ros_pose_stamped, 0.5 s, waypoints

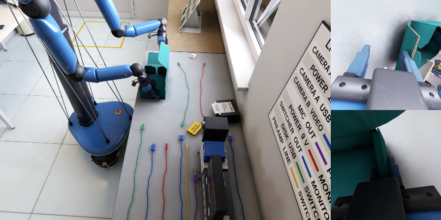R 516 -15 768, 47 12 -87, 23 -97 -1, 13. L 420 358 800, 21 -63 -74, 13 -74 66, 63. Base. Camera 860 -898 1720, -20 63 -75, 95 32 1
right_pose: {position: {x: 0.5163, y: -0.0155, z: 0.7677}, orientation: {x: -0.962, y: -0.112, z: -0.248, w: 0.033}}
right_gripper: {position: 0.0131}
left_pose: {position: {x: 0.4196, y: 0.3580, z: 0.7997}, orientation: {x: 0.928, y: 0.099, z: 0.075, w: 0.350}}
left_gripper: {position: 0.0635}
base: {forward: 0.0000, left: 0.0000, turn_left: 0.000}

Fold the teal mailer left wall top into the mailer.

right_pose: {position: {x: 0.5157, y: -0.0159, z: 0.7635}, orientation: {x: -0.959, y: -0.114, z: -0.257, w: 0.037}}
right_gripper: {position: 0.0036}
left_pose: {position: {x: 0.4392, y: 0.2845, z: 0.8321}, orientation: {x: 0.928, y: 0.098, z: 0.073, w: 0.352}}
left_gripper: {position: 0.0637}
base: {forward: -0.0001, left: -0.0001, turn_left: 0.000}
